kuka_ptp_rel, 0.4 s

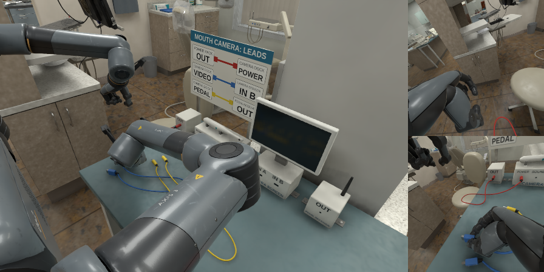R joints 89 12 -90 88 -123 39 -61, 374 298 29, -33 60 -72, 94 19 -27, 0, tips 21 34 123, 24 55 125, 6 44 67, -13 40 60. L joints 93 101 -96 107 -108 95 -41, 480 453 151, 26 4 -97, 35 -94 5, 10, tips 17 -28 108, 26 -65 109, 6 -44 75, -13 -40 67. Torso joints 624. Base. Camera 160 -329 586, 56 58 -59, 74 -67 3

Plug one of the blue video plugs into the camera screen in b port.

R: PTP_REL {A1 1.86, A2 10.36, A3 1.59, A4 6.28, A5 8.31, A6 3.42, A7 -2.02}
